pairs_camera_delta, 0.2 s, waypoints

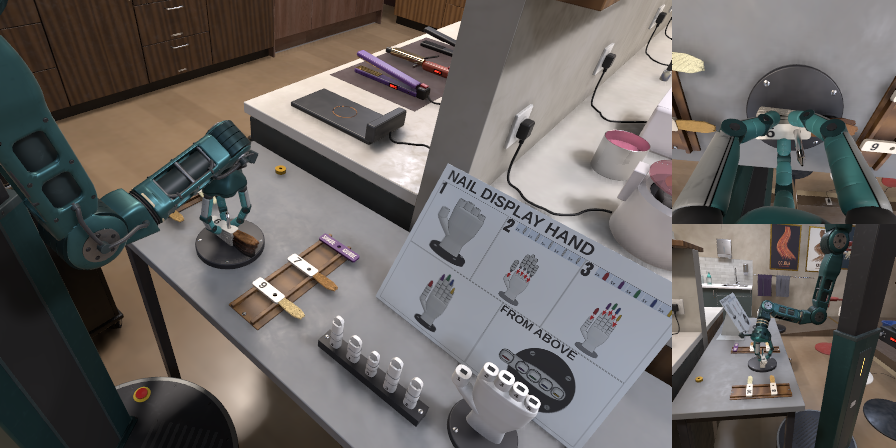R -238 -8 965, -8 75 65, 45 61 -65, 22, tips 0 -15 154, 13 7 154, -24 14 154. Base. Camera 701, 8 -75 -66

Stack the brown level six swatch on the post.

position x=+1 y=+0 z=+2 rotation rx=+0.2 ry=+0.1 rz=-0.1 grip=-14 thumb thumb_x=+0 thumb_y=+1 thumb_z=-4 index index_x=-1 index_y=-1 index_z=-4 middle middle_x=+5 middle_y=-3 middle_z=-4 | base forward=+0 left=+0 turn_left=+0.0
